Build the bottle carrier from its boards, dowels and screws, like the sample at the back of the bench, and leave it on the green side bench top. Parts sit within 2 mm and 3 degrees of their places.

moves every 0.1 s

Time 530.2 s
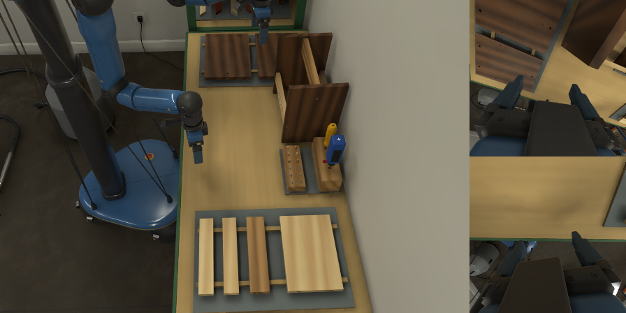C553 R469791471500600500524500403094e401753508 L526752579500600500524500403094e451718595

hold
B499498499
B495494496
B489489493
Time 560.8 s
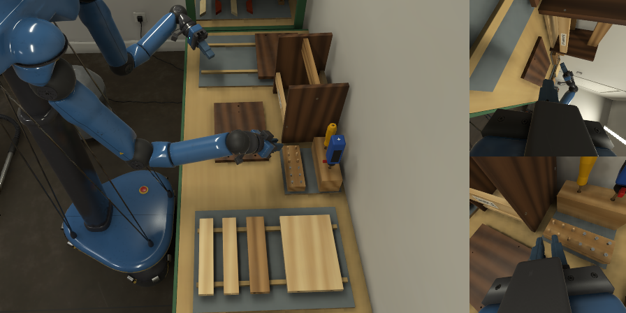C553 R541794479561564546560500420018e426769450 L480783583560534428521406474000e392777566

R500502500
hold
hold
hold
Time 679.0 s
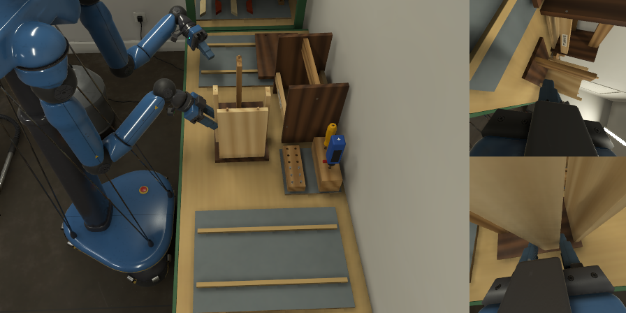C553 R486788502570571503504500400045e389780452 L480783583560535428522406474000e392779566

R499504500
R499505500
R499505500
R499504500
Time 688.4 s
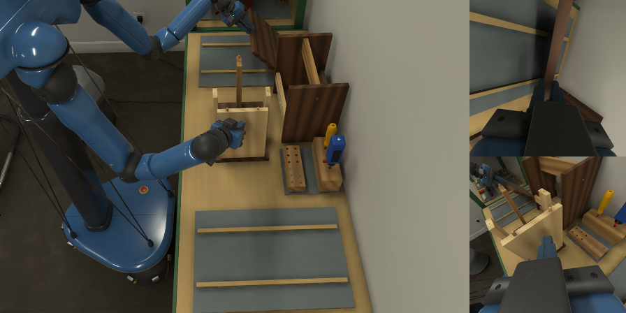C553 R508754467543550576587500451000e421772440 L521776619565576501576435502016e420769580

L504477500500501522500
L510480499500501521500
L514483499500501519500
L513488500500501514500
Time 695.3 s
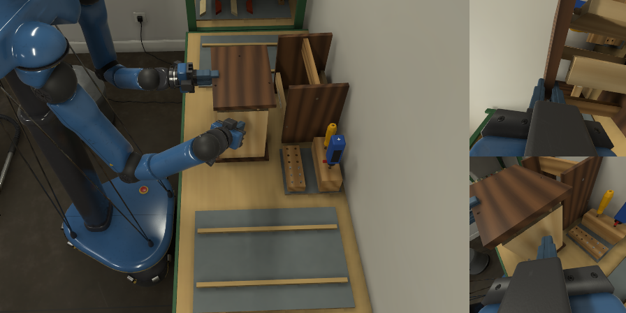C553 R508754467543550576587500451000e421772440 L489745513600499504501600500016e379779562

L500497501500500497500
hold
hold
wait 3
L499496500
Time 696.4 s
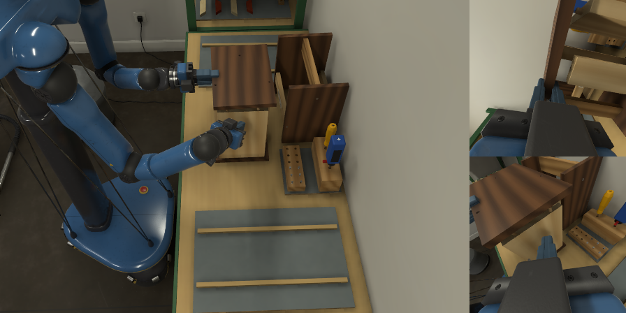C553 R508754467543550576587500451000e421772440 L489744513600498504502600500016e379779562

L499497500
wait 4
L499498500
L499500501
L498502501501501499500
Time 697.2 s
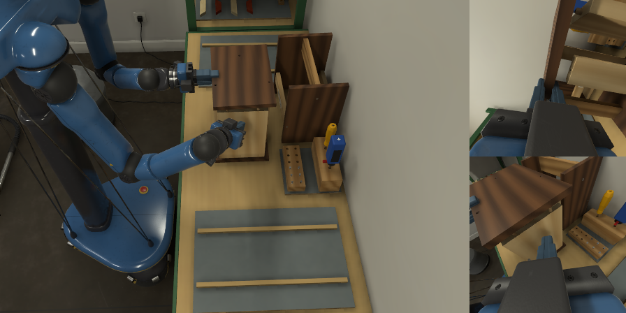C553 R508754467543550576587500451000e421772440 L489745513600498504502600500016e379779562

L498503501501502499500
L498503501500501499500
L498503501
L499503500
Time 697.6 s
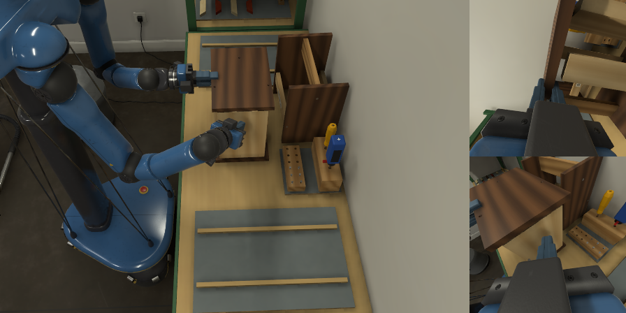C553 R508754467543550576587500451000e421772440 L489747514600500502500600500016e377779563

L500502500
L500501500
hold
L499501500500500499500
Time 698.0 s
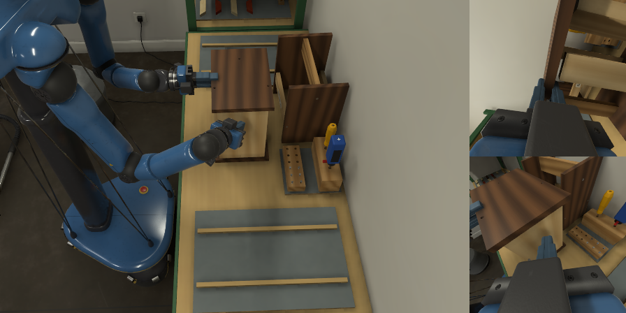C553 R508754467543550576587500451000e421772440 L489748514600498502502600500016e377779564

hold
hold
hold
R499493500
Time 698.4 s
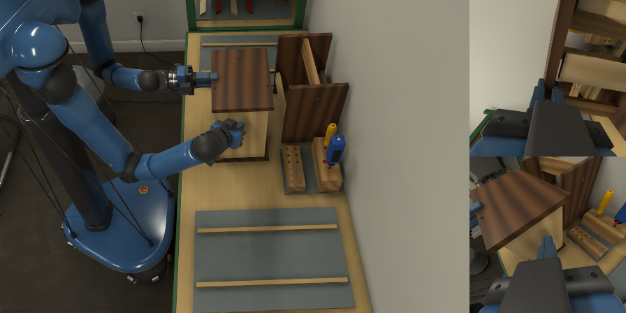C553 R508753467543550576587500451000e421772440 L489748514600498502502600500016e377779564

R500484500
R500473501500501500500
R501465505499502501500
R504465515498507502500
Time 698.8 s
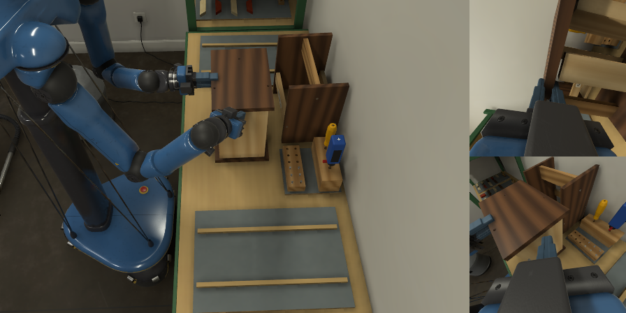C553 R508743468544550575586500449000e427769439 L489748514600498502502600500016e376779564

R507470527496513503500
R510479539494519505500
R512487547493522506500
R512496549493519506500
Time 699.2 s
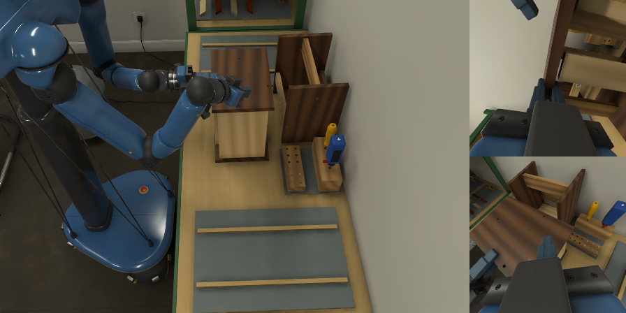C553 R513733487558561554568501426000e435765450 L489748514600498502502600500016e376779564

R510505546492514507500
R508513535492508508500
R505518522494502508500
R502516510496500506500
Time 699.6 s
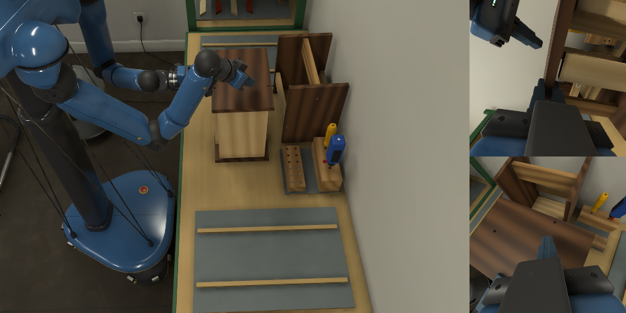C553 R517739500555573542560500420000e439761463 L489748514600498502502600500016e377779564

R501511502497500504500
R500507500
R500505500
R500507500 L500500500
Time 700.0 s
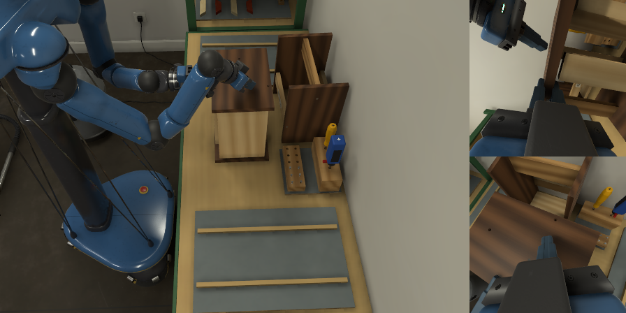C553 R517743501553575540560500420000e438762464 L489748514600498502502600500016e376779564

R500509500 L500501500
R500511499 L500503500
R500515499 L501505500
R500519499 L501505500
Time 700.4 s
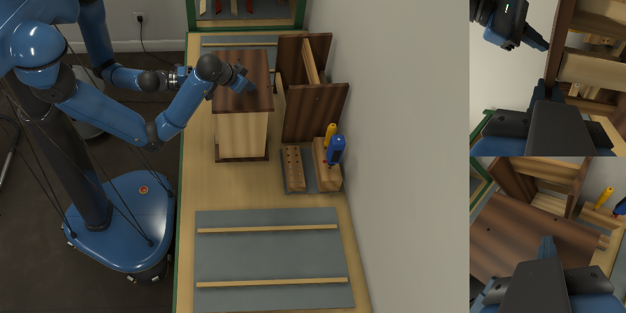C553 R517745501555573541560499420000e436763463 L489749514600499502501600500016e377779564

R501522499 L502506500
R501523499 L502506500
R501523500
R501523500 L502505500
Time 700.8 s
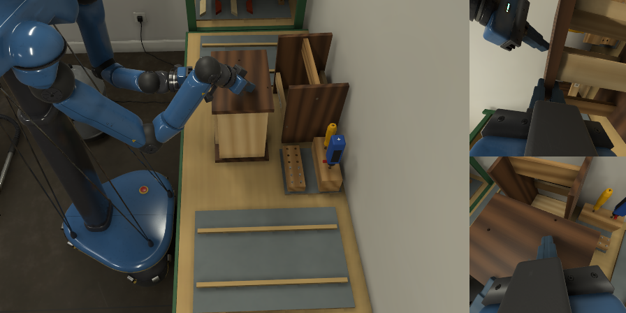C553 R517745501557571542560499420000e434764462 L489750514600499502501600500016e377779564

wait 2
R501520499 L502504500
R501516499 L502503500
R501508499498500505500 L501501500
R502499498 L500500500
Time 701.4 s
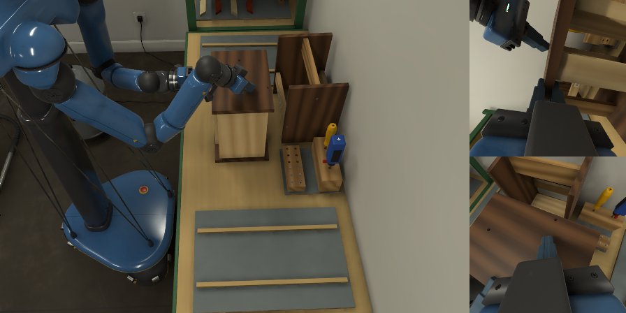C553 R517745501556572541560499420000e435764463 L489750514600499502501600500016e376779564

R509489494500501499500 L500499500
R517479489503503493540 L500498500500500501520
R527477481507504488540
R535481474510505484540 L499498500
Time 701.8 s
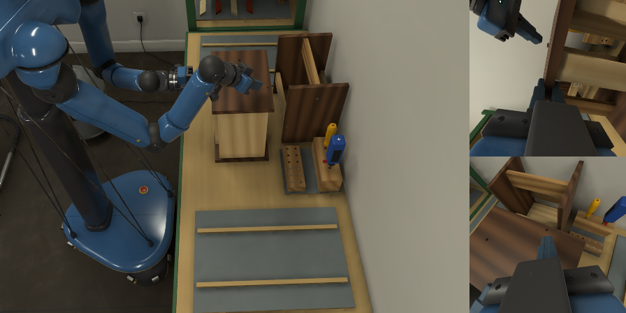C553 R524738496563565542557498418000e438762460 L489750514600500502500600500016e376779564

R539487468513506483540
R541493464516505485540
R540503463518505489540
R539514465518505494540
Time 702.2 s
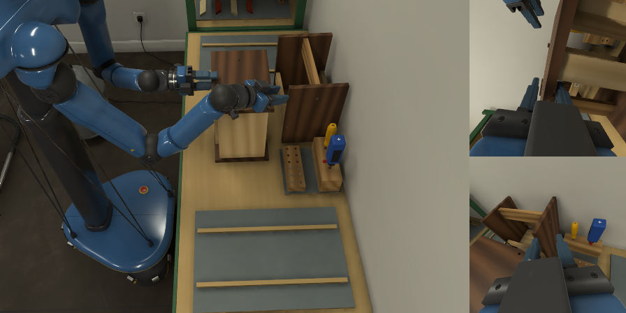C553 R540735483577543548551504414035e436765451 L488749514600499502501600500036e376779564

R536525469515506498528 L496501503
R534534473511508501500 L491500506
R531541476506510502500 L484497510500500499500
R528545477501511501500 L479492514499499498500
